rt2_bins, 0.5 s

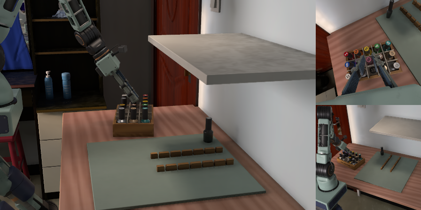R 500 144 123, 56 -11 -82, -19 -98 0, 27. Base. Camera 290 -1277 536, 20 93 -30, 98 -21 0

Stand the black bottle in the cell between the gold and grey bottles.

0 175 82 140 132 142 93 190 128 128 128
